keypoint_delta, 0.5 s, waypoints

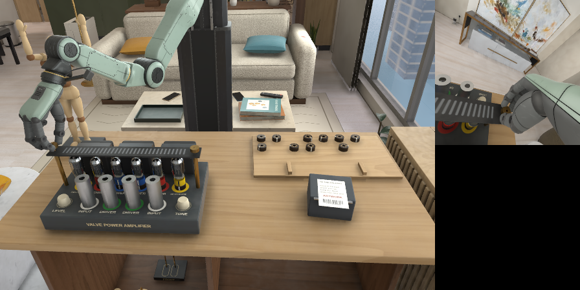R -484 488 816, 0 100 -1, -49 -1 -87, 13, tips 19 42 148, 31 73 149, 7 74 149, -13 52 68. Base. Camera 703, -2 53 85, 100 4 0

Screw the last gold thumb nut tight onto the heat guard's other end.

R500501500494500489506500511t501519494i498490497m500490496r500500500 B500500500
